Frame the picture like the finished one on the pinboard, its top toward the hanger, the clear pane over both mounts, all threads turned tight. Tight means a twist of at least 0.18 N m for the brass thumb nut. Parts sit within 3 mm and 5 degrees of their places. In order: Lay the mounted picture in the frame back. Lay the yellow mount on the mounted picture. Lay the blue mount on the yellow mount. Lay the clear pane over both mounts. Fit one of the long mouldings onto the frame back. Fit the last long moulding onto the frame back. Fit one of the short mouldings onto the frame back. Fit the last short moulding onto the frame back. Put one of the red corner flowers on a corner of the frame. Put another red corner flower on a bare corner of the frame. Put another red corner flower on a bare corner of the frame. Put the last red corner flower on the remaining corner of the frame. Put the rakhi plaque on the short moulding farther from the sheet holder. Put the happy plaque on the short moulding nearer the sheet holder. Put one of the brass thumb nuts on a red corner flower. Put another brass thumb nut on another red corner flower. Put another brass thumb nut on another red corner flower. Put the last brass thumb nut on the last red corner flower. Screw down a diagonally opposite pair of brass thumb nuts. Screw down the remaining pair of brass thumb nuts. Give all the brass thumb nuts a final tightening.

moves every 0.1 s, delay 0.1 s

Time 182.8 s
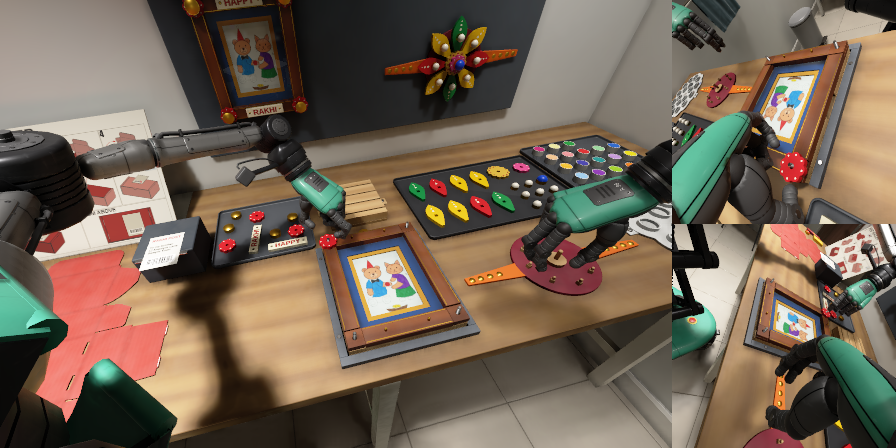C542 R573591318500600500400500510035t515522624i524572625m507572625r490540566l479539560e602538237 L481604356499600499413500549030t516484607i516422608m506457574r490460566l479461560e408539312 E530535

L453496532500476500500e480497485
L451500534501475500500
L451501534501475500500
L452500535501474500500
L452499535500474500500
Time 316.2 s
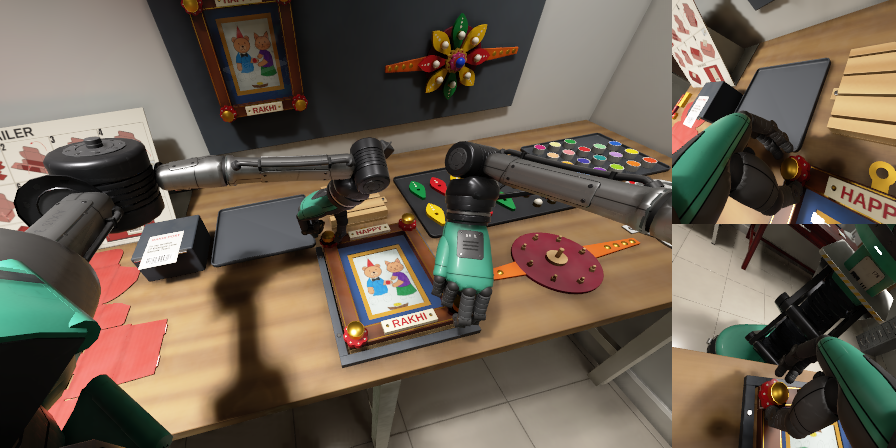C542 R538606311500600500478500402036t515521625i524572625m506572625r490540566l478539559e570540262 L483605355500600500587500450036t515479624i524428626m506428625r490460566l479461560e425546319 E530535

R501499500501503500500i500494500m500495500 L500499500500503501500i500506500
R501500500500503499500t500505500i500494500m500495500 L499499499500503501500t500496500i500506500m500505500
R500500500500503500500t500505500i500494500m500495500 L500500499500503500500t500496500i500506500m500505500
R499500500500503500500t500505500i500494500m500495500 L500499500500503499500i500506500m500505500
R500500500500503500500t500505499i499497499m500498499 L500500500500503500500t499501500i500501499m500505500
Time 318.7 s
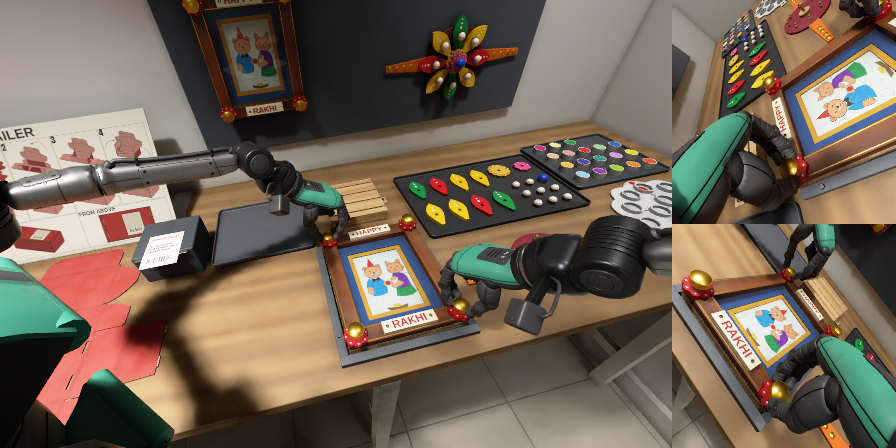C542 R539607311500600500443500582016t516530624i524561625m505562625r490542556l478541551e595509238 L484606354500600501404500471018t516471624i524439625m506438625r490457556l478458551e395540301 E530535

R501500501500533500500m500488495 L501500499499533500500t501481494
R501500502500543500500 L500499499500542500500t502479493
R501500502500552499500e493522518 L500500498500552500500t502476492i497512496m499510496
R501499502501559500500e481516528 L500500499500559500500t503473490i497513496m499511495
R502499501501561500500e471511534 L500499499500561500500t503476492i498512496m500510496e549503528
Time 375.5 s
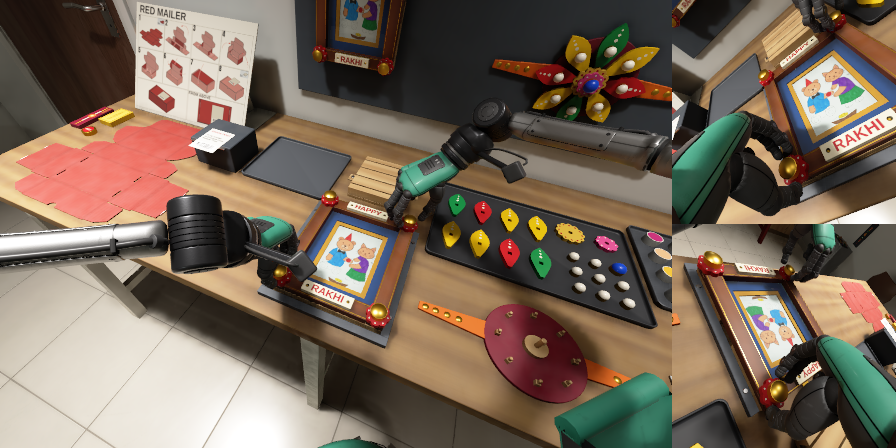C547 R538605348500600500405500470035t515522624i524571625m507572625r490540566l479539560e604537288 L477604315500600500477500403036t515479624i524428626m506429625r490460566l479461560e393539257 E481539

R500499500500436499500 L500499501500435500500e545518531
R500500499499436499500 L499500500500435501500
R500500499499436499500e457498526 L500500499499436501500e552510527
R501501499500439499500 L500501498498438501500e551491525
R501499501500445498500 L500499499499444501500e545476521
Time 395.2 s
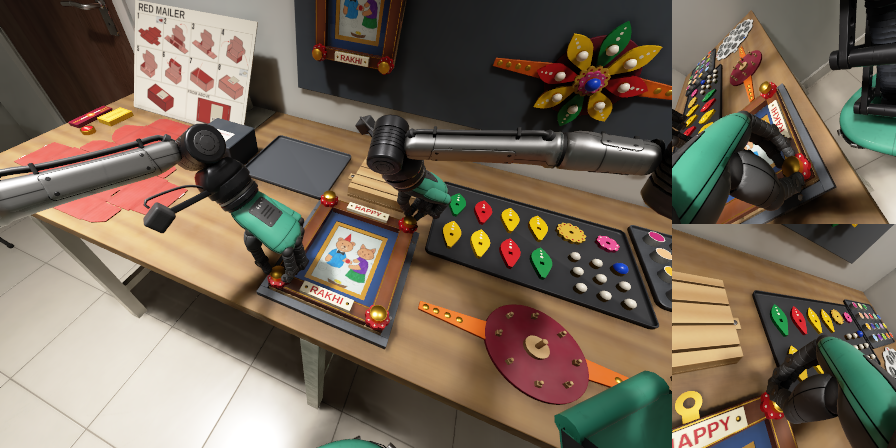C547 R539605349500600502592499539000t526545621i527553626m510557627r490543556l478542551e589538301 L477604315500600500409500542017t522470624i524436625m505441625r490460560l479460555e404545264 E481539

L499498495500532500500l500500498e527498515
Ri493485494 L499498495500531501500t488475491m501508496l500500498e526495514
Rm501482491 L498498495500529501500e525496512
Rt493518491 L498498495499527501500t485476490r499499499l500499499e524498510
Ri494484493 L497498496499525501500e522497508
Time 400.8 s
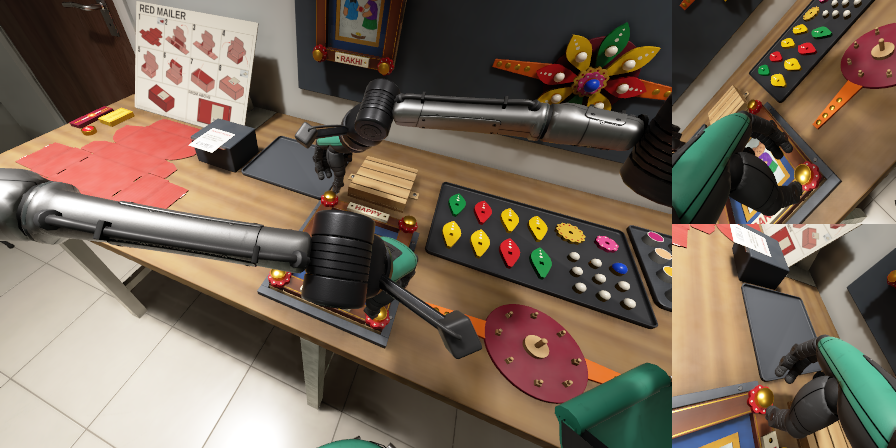C547 R497598365501600500454500589035t515522625i524572625m506572625r490540566l479539560e584536305 L518598298500600500439500421036t515478624i523428625m506428625r490460566l479461560e419532273 E481539

R500520501 L499520500
R500513500500500501500e498502501 L499513500
hold
hold
hold
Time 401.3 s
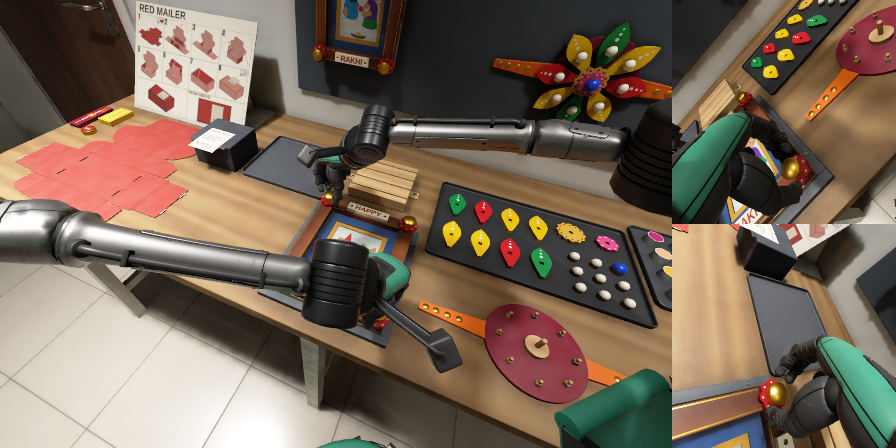C547 R497605365500600500454500589035t515522625i524572625m506572625r490540566l479539560e583537305 L517604298500600500439500421036t515478624i523428625m506428625r490460566l479461560e419536273 E481539

hold
R500500500500501500500t500505500i500496500m500495500 L500500500500501500500t500495500i500504500m500505500
R500499500500502500500 L500500499500502500500
R499499499500503500500t500505500i500496500m500495500 L500500499500503500500i500504500m500505500
R499499500500503500500t500501500i500496500m500495500 L500499499500503500500t500496500i500504500m500505500e500495500
R499500500500503500500i500496500m500495500 L500499500500503500500t500496500i500504500m500505500
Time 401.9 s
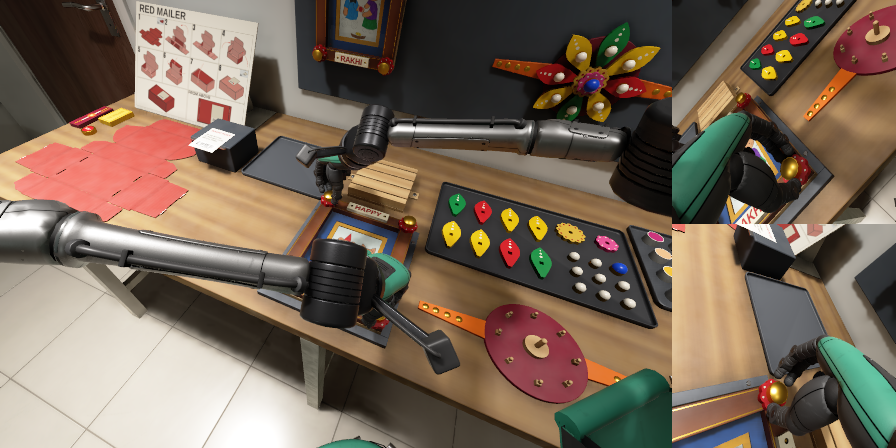C547 R497605365500600500456500590028t515525625i524568625m506567625r490540566l479539560e583537305 L517604298500600500437500422027t515474624i523432625m506433625r490460566l479461560e419535273 E481539

R500500500500503499500i500496500m500495500 L500499500500503500500t500501500i500504500m500505500
R500500500500503500500i500496500m500495500 L500500501500503500500i500504500m500505500
R500499500500503500500i500496500m500495500 L500500500500503500500i500504500m500499500
R501500500500503500500i500496500m500500499 L500500500500503500500i500504500
R500500499500505500500i500495500m500501499 L500500499500505500500t500494499i500501500m500503499r500500499
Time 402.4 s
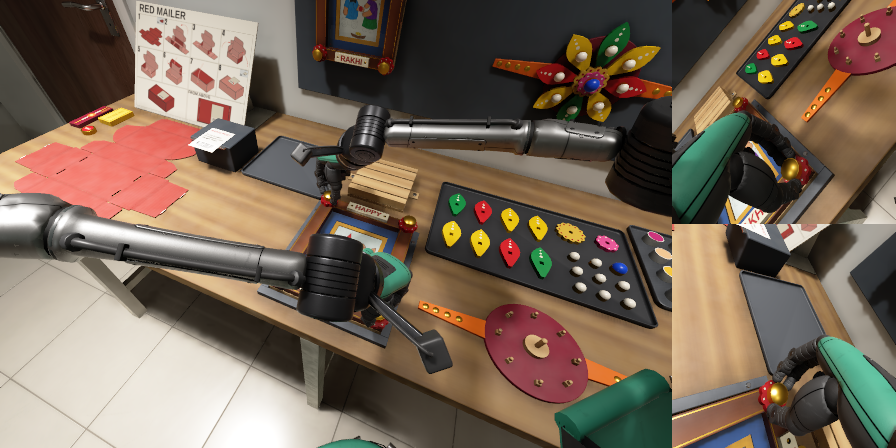C547 R497605365500600500461500592022t514524625i524562625m506561626r490540566l479539560e582537306 L518604298500600500433500426023t515475624i524438625m507438626r490460566l479461560e418534273 E481539

R500500499500511500500t501504499i499499500m500498499 L500500500500511500500t501485497i499505498m499509497r500500497l500500498
R500500500500518500500t501514497i499496498m500492498r500500499l500500499 L500500500500518500500i499505498l501500497
R500500500500524499500t502521494i498492497m500488496r500500497l500500497 L499500500500524500500t501484496i499507497m499508497r500500497
R500500500500527499500t502521494i498491497m499487495e481501508 L499500500500527500500t500482495i499508497m500508497r500500497l501499497
R500500500500529500500t504521494i498491497r500500497l501500497 L500500500500529500500t498481494i498510496m500509496r500500497
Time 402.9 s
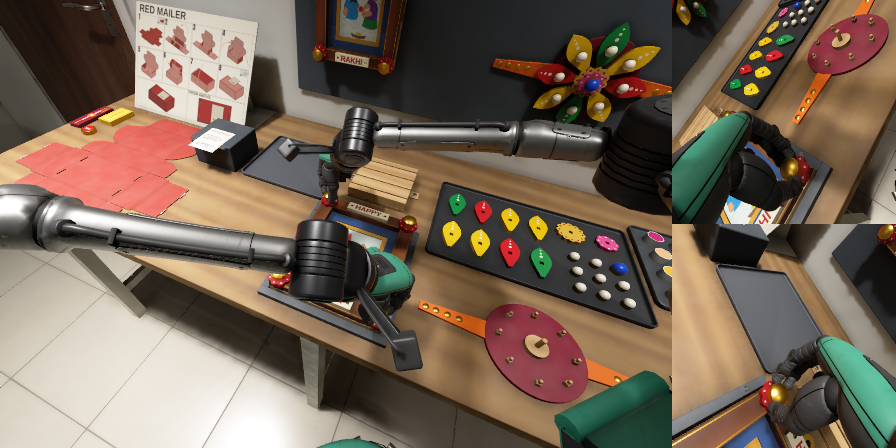C547 R497605365500600500483500599019t514527624i524560625m507562626r490540565l479539558e579538307 L518604298500600500418500443019t517472624i524438625m506439625r490460563l479461557e417532272 E481539

R501499500500531500500t506524492i498491496m499485493r500500497l501500497 L501499499500531500500r500500497l500500498
R501499500500531500500t509527491i498490496m500485493r500500497e476501508 L501499499500530500500t497482494i498512496r500500497l500500498
R501499500500529499500t511528490i497489496m499483492r500500497l500500498 L501499498500529500500t497479493i499515496m500508497l500500498
R501499499500527499500t514528490r500500497l500500498 L500499497500528500500t497477491i499517494m500508496r500499497l500499498
R500499499500525500500m499485493 L501499496500527499500t496475491i498518494l500499498
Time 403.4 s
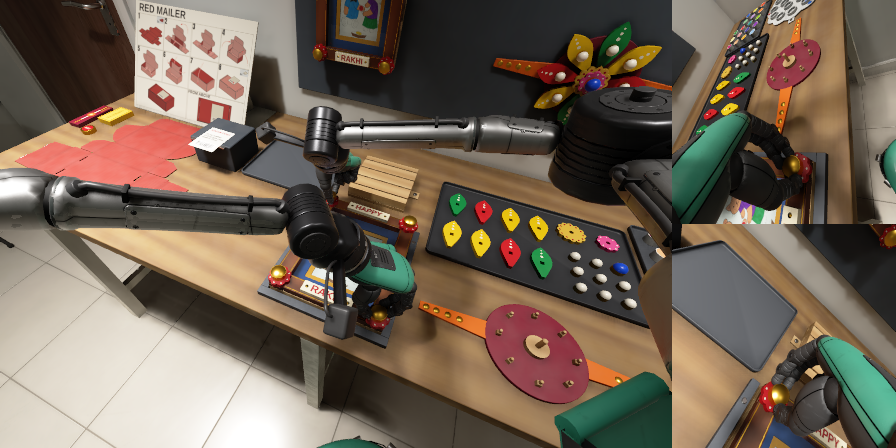C547 R497605365500600500533500594016t508528624i524558625m506560625r490540560l479539554e568538311 L518604298499600500401499489017t519471624i523436625m506443624r490460559l479460554e417533272 E481539

R499499499500517500500t515528490i498488495r500501498l500501498 L501499497500518499500
Lt493476491r499499499l500499499
hold
Rt517528490i496486494m499488494r499501499l500501499 L501498496t490476491r499499499
hold
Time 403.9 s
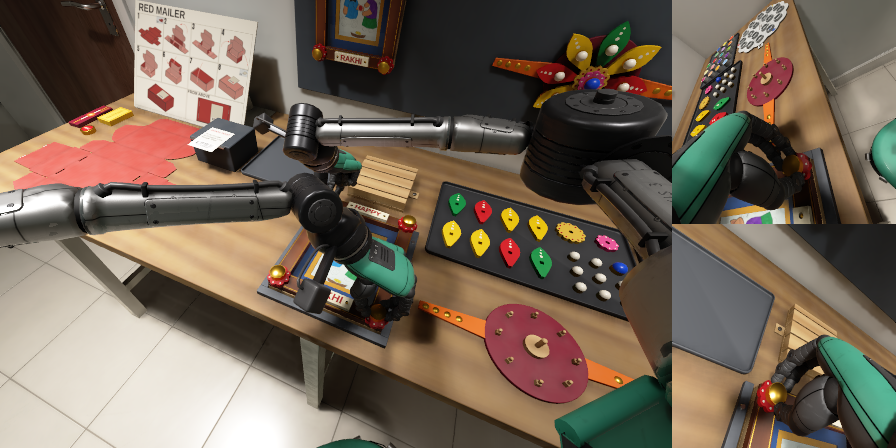C547 R498605365501600500555500584014t508530623i525559625m506557625r491540557l479540552e562540312 L517604298500600500401500513015t522470624i524436626m505444624r490459557l478458551e418540272 E481539

R497499500500499501500t509514496i498493497m500494497 Lt495488496i499509497m501503498
R497499500500498501500t500501500i501500500m501500500r501499501l500499501 L501498496500499500500t501500500i500501500m500501500
R497499500500497501500t500499500i501501500m501501500 L501498496500498500500t500501500i500499500m500499500
R497499500500496500500t501499500i500502500m500501500 L500499496500498500500t499501500i500498500m500498500
R497493500500498500500t501498500i500502500m500501500 L500493496t499501500i500498500m500497500e500493500
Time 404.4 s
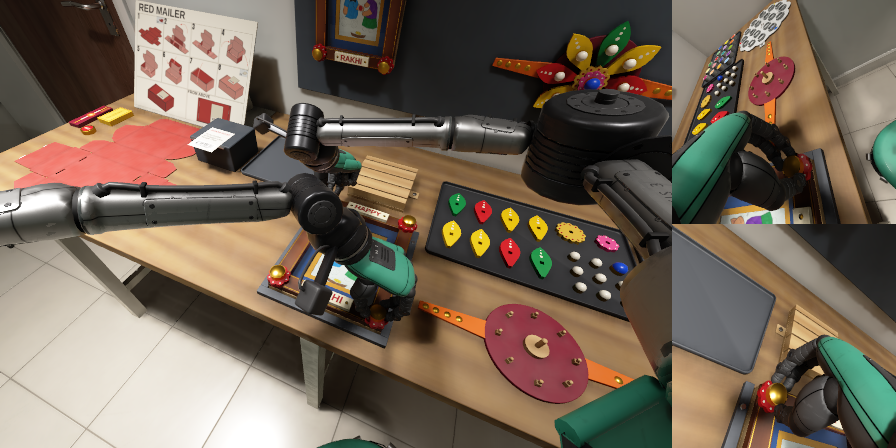C547 R498605365500600500553500585018t506527623i525560625m507560625r491540558l478540552e562540312 L517604298500600500401500511019t523473624i524435626m505444624r490458556l478458551e418539272 E481539

R498482500500501500500t501498500i500503500m500502499 L500482497500503501500t499502500i500497500m500497500e500490500
R505472497500498501500t505493500i500509500m500511499r500500502l501500502 L493473500500501501500t497507500i500494500m500487500r501502503l501502502e494486498
R517472491500488500500t506494501i499509501m500512500r499501505l500500503 L481472507500493500500t495506500m501487500r500501506l500501503e482483493
R532478487500475500500t506497501m500508501l500499503e556486483 L467479514500483500500t495503500m501490501r500501505l501502506
R544488481500465500500i499503500r499499503l500499505e575490469 L456488519500476500500t496500500
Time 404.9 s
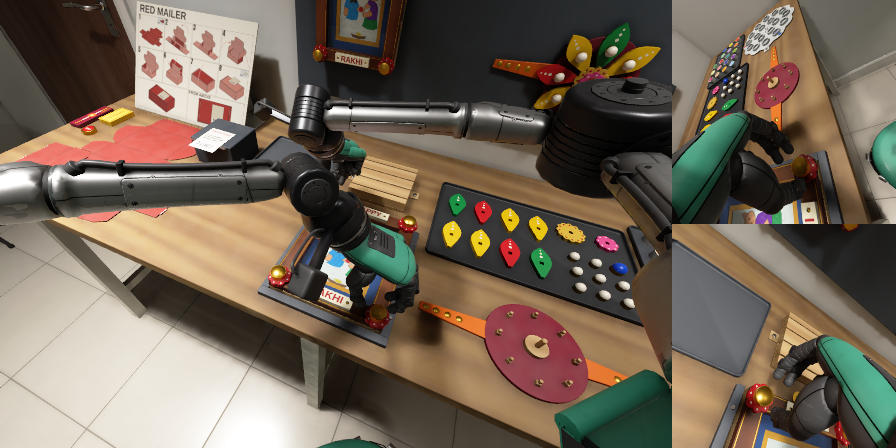C547 R500597364500600500548500588033t511521624i525569625m507570625r491540560l479540554e568536311 L515596299500600500400500509033t520478624i524429626m505432624r490460559l478460553e415534272 E481539

R552495477499459501500t502501500r500499503e582495455 L448495522499471500500r500500502l500500503
R555499475499456500500r500500502l500501503 L446498523499470500500r500500502l500500502
R554497477500457500500r500500502l500500502 L447498523500470500500t499500500m501500500r500500502
R553498477500458500500t501500500r500500502 L448498522500471501500r500500502
R544501481500465501500 L455502518500476501500r500500502l500500501
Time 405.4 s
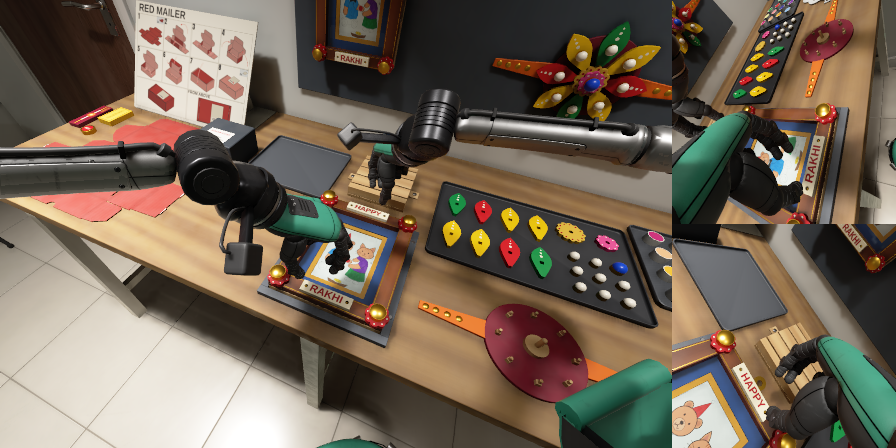C547 R527593352501600500475500597035t514522624i524572625m507572626r490540565l478539559e609535282 L488592310500600500409500458035t515478624i524428626m506428625r490460564l478461559e394525257 E481539

R530508488500475501500 L469509513500484501500r500500502
R516511494499486500500 L484511507500491500500
L494507503
hold
R500500500
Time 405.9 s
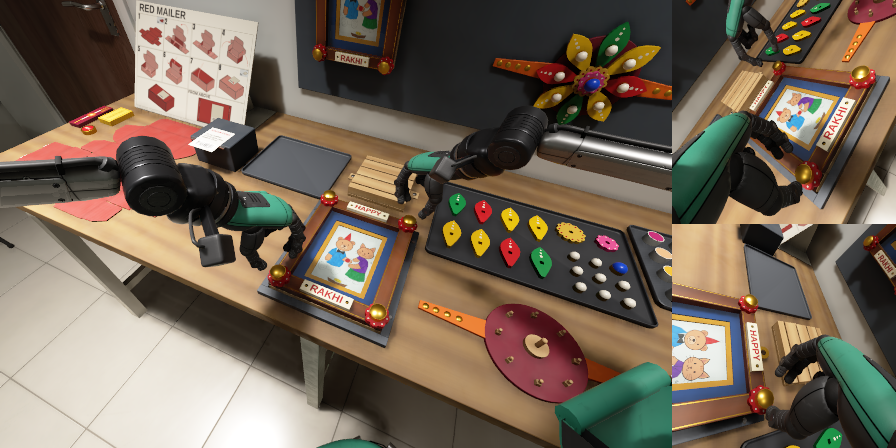C547 R538596348500600500446500584035t515521624i524572625m507572626r490540566l478539560e615536272 L477595315500600500420500440036t515478624i524428626m507428625r490460566l478461559e391525253 E481539

hold
R500501500 L500501500
R500509500 L500509500
R500517499 L501517500e503504504
R501521499 L501521499
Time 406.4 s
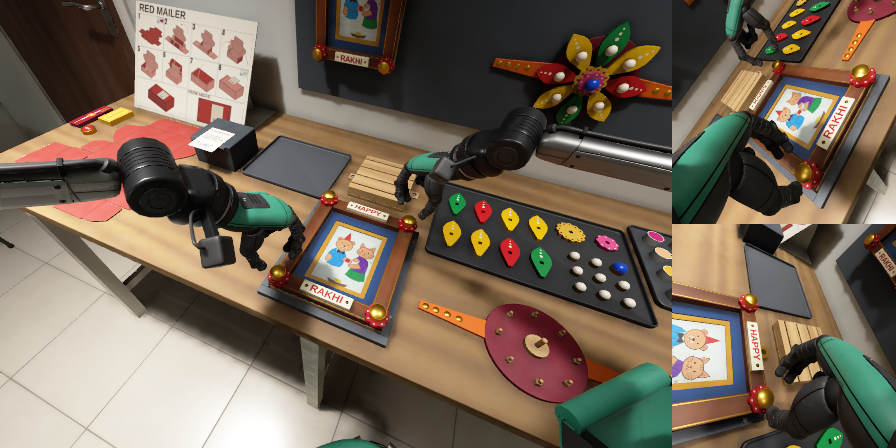C547 R538597348500600500447500585035t515521624i524572625m507572626r490540566l478539560e615536273 L477596315500600500420500440036t515478624i524428626m507428625r490460566l478461559e391526254 E481539

R501519500 L501520500
R501513499 L500513499
L500505500
hold
hold
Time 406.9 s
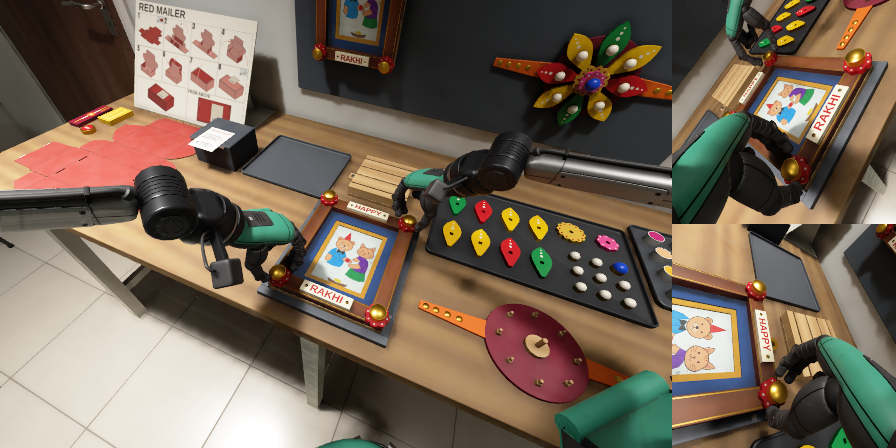C547 R538605348500600500447500585035t515521624i524572625m507572626r490540566l478539560e614537273 L477604315500600500420500440036t515478624i524428626m507428625r490460566l478461559e392528255 E481539

R500499500500501500500t500505500i500496500m500494499 L500499500500501500500t500496500i500506500m500505500
R499499500500502500500 L500500500500503500500
R499499500500503500500i500496500m500494500 L500500500500503500500t500496500i500506500m500505500
R500500500500503500500t500504500i500496500m500496500 L500500499500503500500t500496500i500507500m500505500
R500500500500503500500t500504500i500496500m500496500 L500499500500503500500t500499500i500506500m500505500
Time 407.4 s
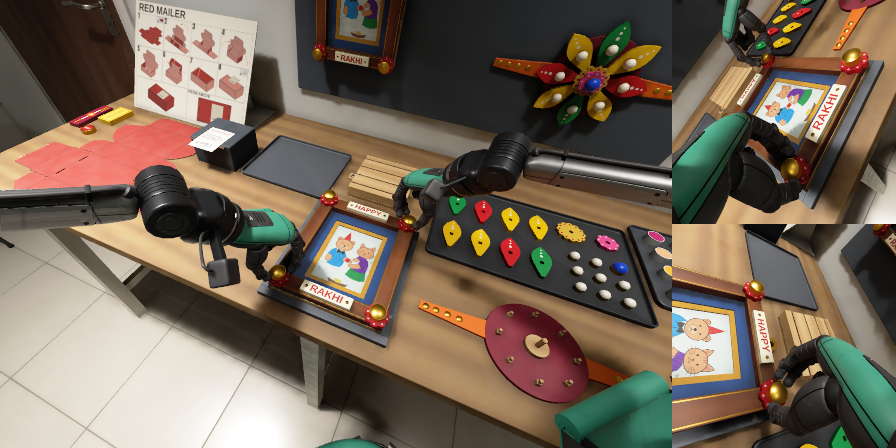C547 R538604348500600500449500586025t515526624i524567625m507565625r490540566l478539560e614537273 L477604315500600500418500442026t515475624i524434626m507434625r490460566l478461559e392529255 E481539

R500500500500503500500t500499500i500496500m500495500 L500499500500503500500t500502500i500507500m500505500
R500500500500503500500i500496500m500495500 L500500500500503500500i500502499m500505500
R500500500500503500500i500495500m500501500 L500500500500503500500m500505500
R500500499500503500500t500502500i499500500m500499499 L499500500500503500500t500493499i499506498m500503499
R500499499500505500500t501512497i499496498m499494497r500501499l501501499 L499499499500504500500t501482496i498512497m499507496r500500497l501500498
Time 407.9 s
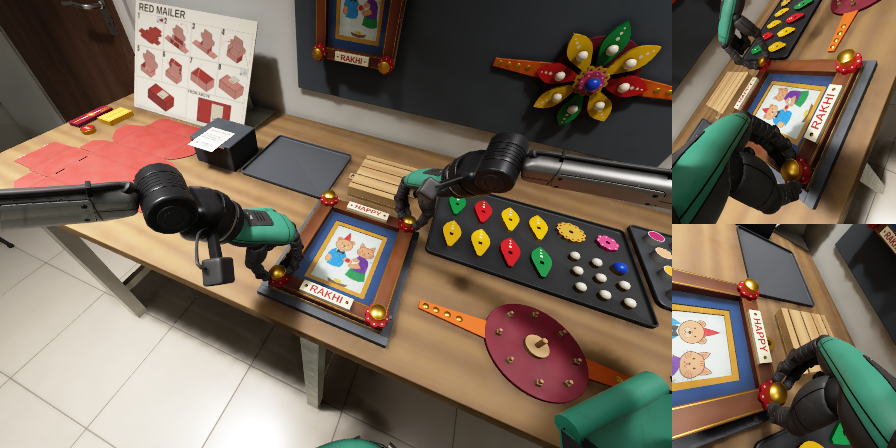C547 R538604348500600500454500589022t515525624i524562626m507562626r490540566l478539560e614537274 L477604315500600500415500447022t515476624i524438626m507440626r490460566l478461559e392530255 E481539

R500499499500510500500t502521494i498492497m499489496r500500497l501500497 L500499499500510500500t502473492i497516495m499511494
R500500500501517500500t502520494i499490497l501500497 L500500499500517500500t503473491i496517494m499512494r500500497l501500497
R500499500501521500500r500500497l501500497 L500500500500522500500t502475492r500500497
R500499500500524500500t505520494i499490497m500489495r500500497l501500497 L500499499500524500500t500479494i497515495m500509496l501500498
R500499500500526500500t507523493m499487495r500500497 L500499499500526500500t499477492i498517494m500510495r500500497l500500498e509513508
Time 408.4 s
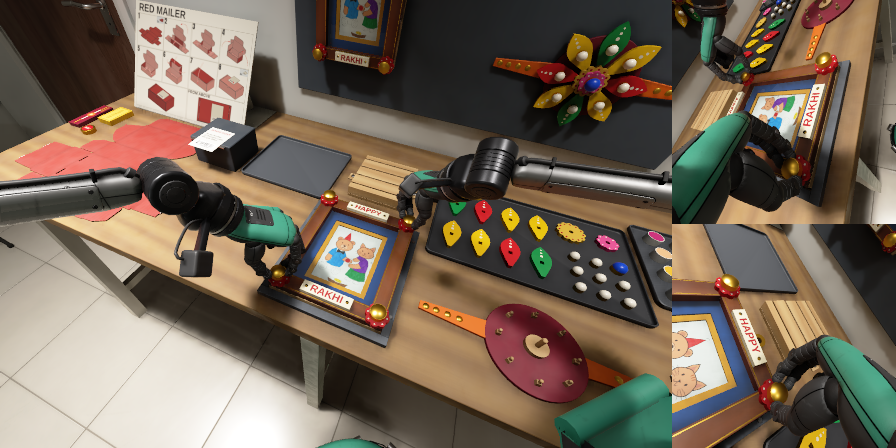C547 R538605348500600500476500597018t511529624i524561625m506561625r490540563l479539556e613537275 L477604315500600500405500469017t518472624i523439626m506441625r490460562l479460556e392534256 E481539

R500499500500528500500t508526491i497489496m499486493r500500497l500500498 L500500499500528500500t497474491i497519493m500511495l500500498
R500499500500528500500t510527490m499485493r500500497l500500498 L500500499500528500500t495473490r500499497l500500498
R499499500500527500500t512527491i497489496l500500498e484498522 L499500499500527500500r500499497l500499498
R499499500500525499500t514526491r500501498l500501498 L499500500500526500500t492473490l500499498
R500499500500523499500 L499500499500524500500t489473490r500499498l500499498
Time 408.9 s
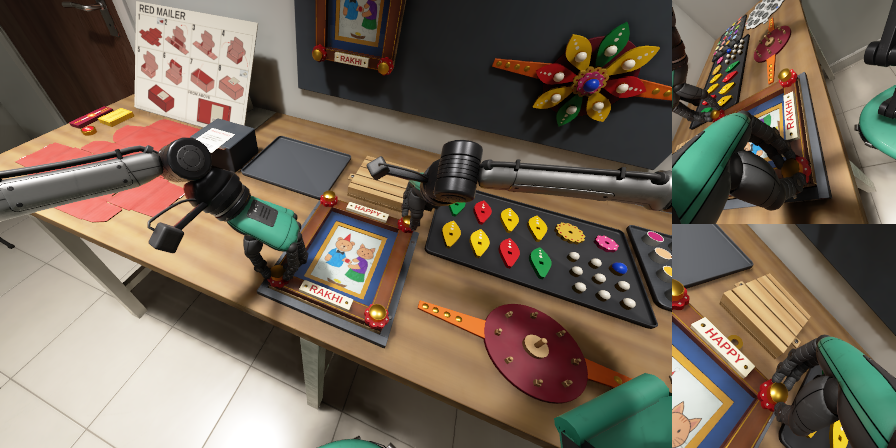C547 R538605348500600500522500598016t507529623i524560625m506561625r491540558l479539553e608537283 L477604315500600500401500514016t524472624i523439626m506442625r490459558l478460553e397541261 E481539

R500499500500516500500t515527490 L499499499500516501500
Rr499501499l500501499 Lt484474490i498520492m500509496r500499499l500499499
hold
L499500499500501500500t482473489m500507496r499498499
Rt512527490i497487495r500502499l500501499
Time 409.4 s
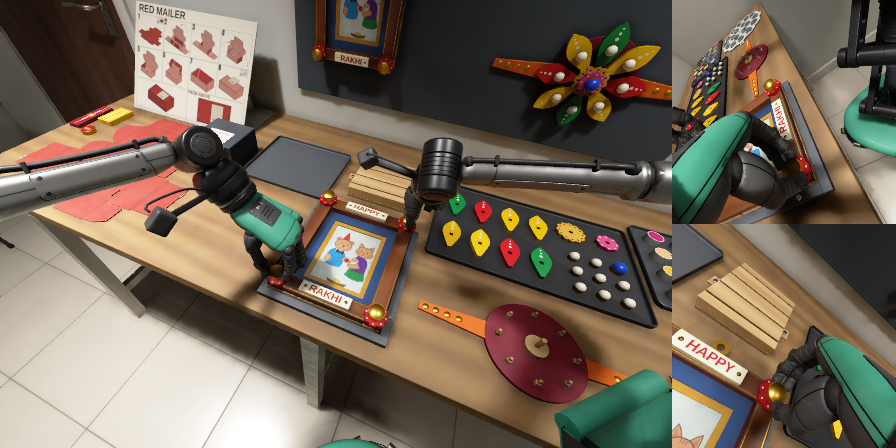C547 R538605348500600501539500592016t512529624i524561625m507559625r490541557l478541551e604537288 L477604315500600500405500531016t526472624i523439627m505444624r490458556l478458551e402543264 E481539

hold
R499499500499502500500 Lt491473489
R499499500499510500500
R499500500500519500500t513527490 Lt504480493i497520492
R499500499500524500500 Lt514488497i497517494m500508497
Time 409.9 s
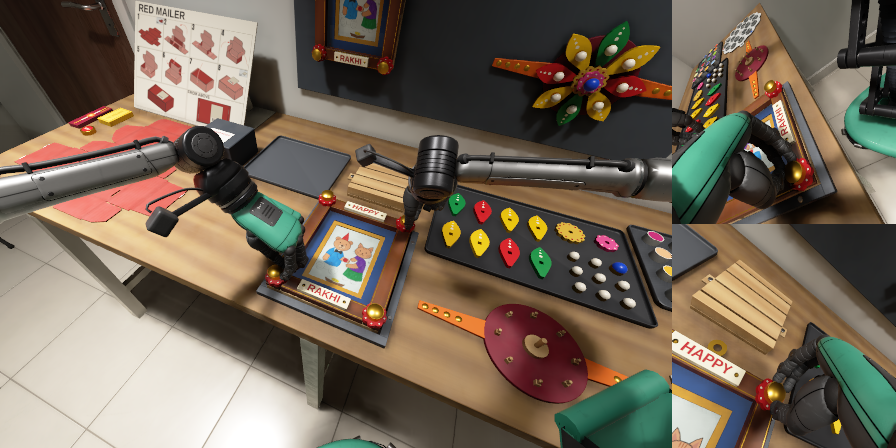C547 R538605348500600500550500587015t512529624i523561625m507558624r490543556l478542551e602537291 L477604315500600500405501532000t503455617i523444625m506446623r489457556l478458551e402543264 E481539

R499499500500526500500t513528489m499490495
R498499501500526499500 Lt513489497i497516494m500510496
R497499502500524500500i498485494m500498499 L495501499t512488496i498517493m499511495
R496499503500516500500i498485494m500500501 Lt512487496m499512495
Lt513486496i495517494
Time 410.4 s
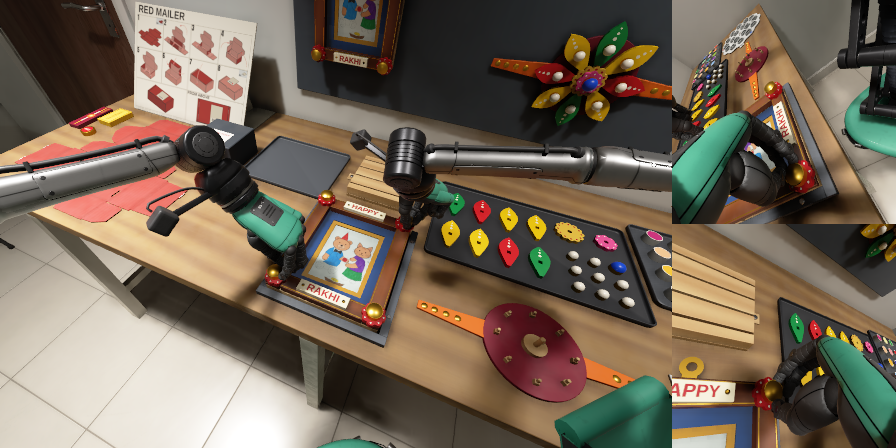C547 R538605347500600499578500563010t512531623i523561625m506551621r490543556l478542551e595539297 L477604315501600500405501532000t504455618i526447625m506446624r489457556l478458551e402543264 E481539

R497499504501502500500 Lt513485495m499513494
Li493517494
Lt514484494i495519493m497514494
R496499504500499500500t508513497i499492498 L494502500500499501500t512488496i496515494m496510495r500500501
R496499504500498500500t500499500i500500501 L494503501500497501500t509505502i501497499m498495499l500500502e497495498
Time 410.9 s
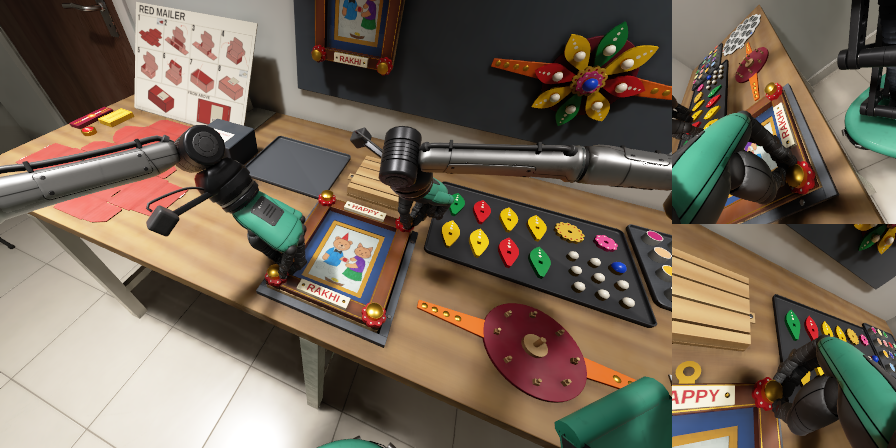C547 R538605347500600500580500560010t511532623i523561625m506552622r490543556l478542551e594539298 L478603315501600500405501532000t504456620i520447626m509448625r489457556l478458551e402543264 E481539

R497499504500497500500i500501500m500501500 L493503501500496501500t507527505i503478501m499474501r500502505l501502504
R497499503501497501500t501499500i500502500m500502500 L494502500500496501500t506535505i502474500m500473501r500503508l501503507
R496494503t502499499i500502499m500504500 L494497499t507539505i501478499m499480501l501502506
R497484503501501501500t502498500i500503500m500505501 L495490499499501501500t511535501i501486498m499489499r500501505
R502473500500497500500t503492501i500509500m501515502r500500503l500499503 L497476495500497500500t508512500
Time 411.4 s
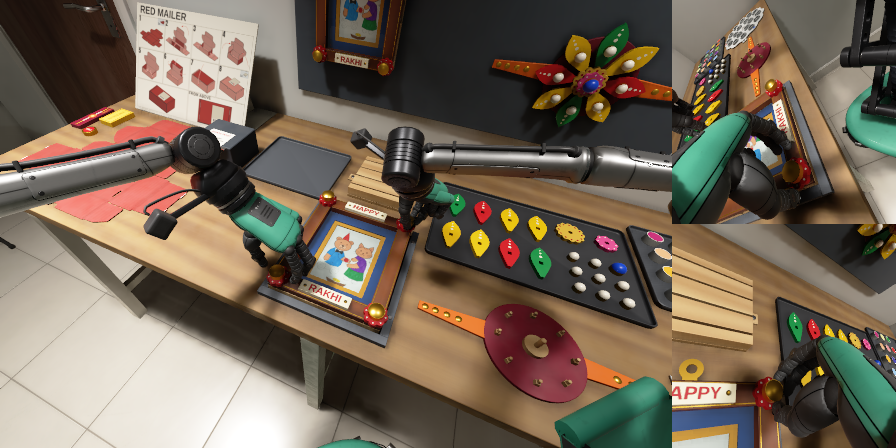C547 R539604347500600500578500563016t511529623i523565625m505556623r490543556l478542551e595539297 L476603315500600500404500528054t510489624i523421626m506420626r490460564l479461558e401542264 E481539

R511466492500486500500t503487501i500515500m501520501r500499504 L495468486500487500500t504499500l500500501
R520465485500477500500t503484501i501518500m501523502r500497505l501498506 L492464476500477500500t500493501i500499500e467475472
R524463482500472500500t502487500m500517501r500498505l500499503 L492463471500472500500e466471466
R523467484500473500500t501492500i500505500m500509501r500500504 L493467473500473500500e471472466
R519472487500477500500i500501500r500501503l500500502 L494473478500477499500t500499500
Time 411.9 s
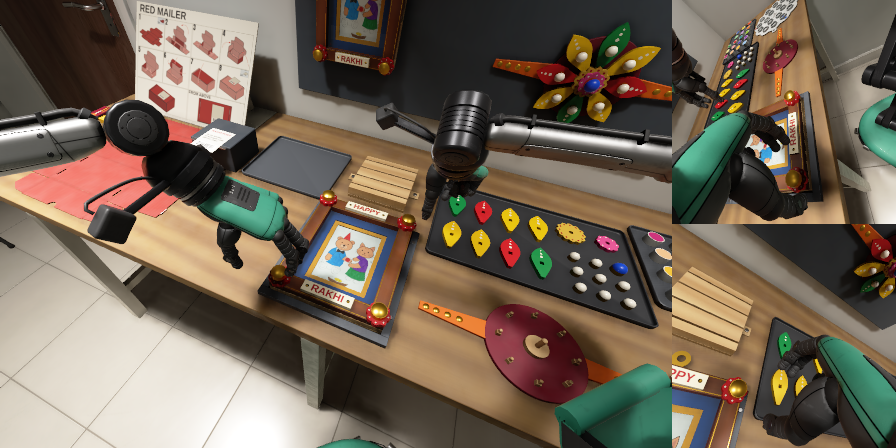C547 R546588343500600500555500583057t515511624i524584625m506582625r490540562l478540556e607535285 L474587306499600500400499498061t515491625i524415625m506416625r490460566l478461559e390532254 E481539

R513483492500484500500r500500502 L496483486499484499500
R506491497r500500502 L498491493
Rl501500502 L499498499
Rr500499501
hold
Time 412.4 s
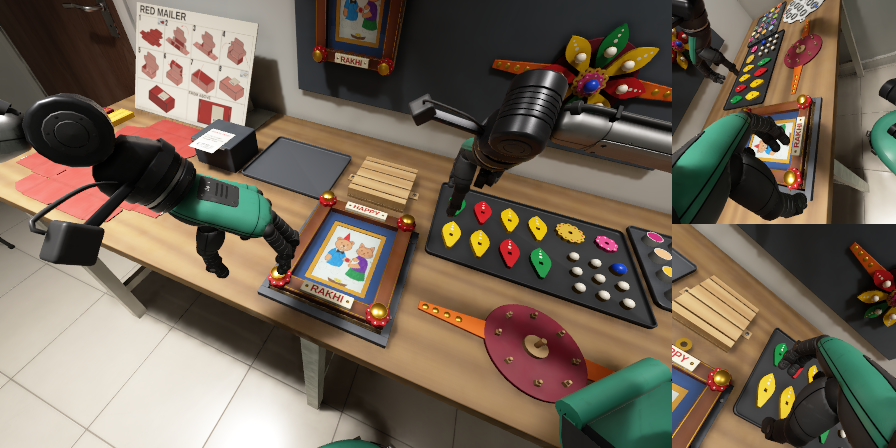C547 R551581340500600500539499592060t515509624i524584625m506584625r490541566l479540559e615535272 L472581300500600500402500480060t515491625i524415625m506416625r490460566l478461559e384526245 E481539

R500500499l500499501
hold
hold
hold
hold
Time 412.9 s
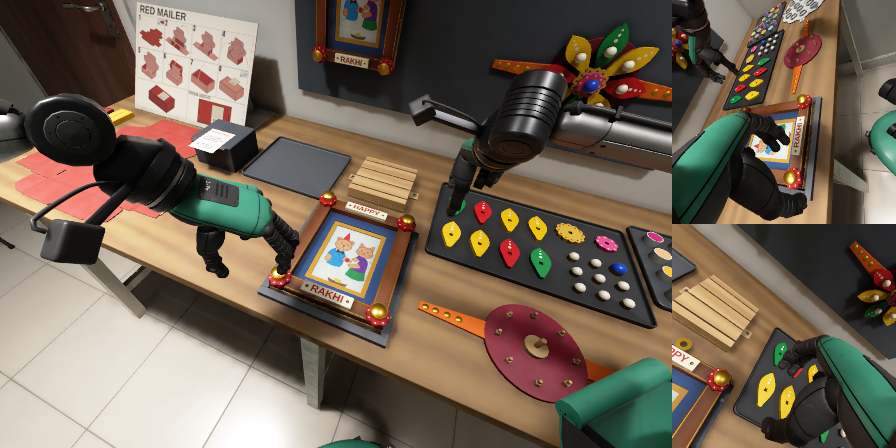C547 R551582340500600500539500592060t515509624i524584625m506584625r490540566l479539560e615535272 L472581300500600500402500480060t515491625i524415625m506416625r490460566l478461559e384526245 E481539

hold
hold
hold
hold
hold
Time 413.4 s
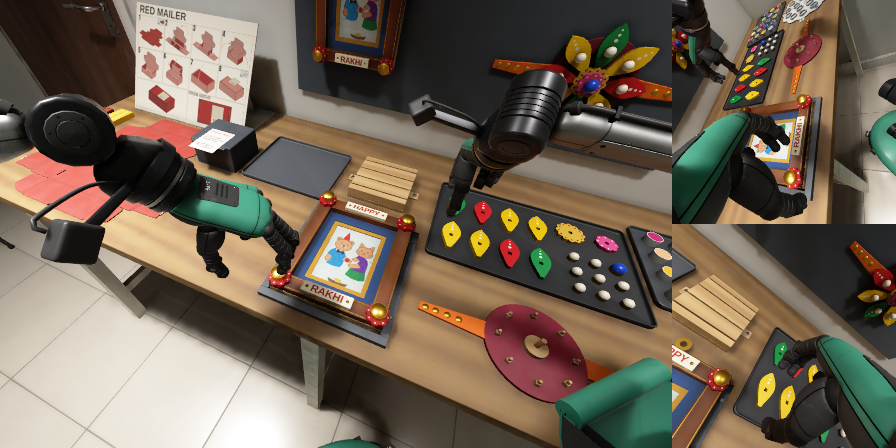C547 R551582340500600500539500592060t515509624i524584625m506584625r490540566l479539560e615535272 L472581300500600500402500480060t515491625i524415625m506416625r490460566l478461559e384526245 E481539

done
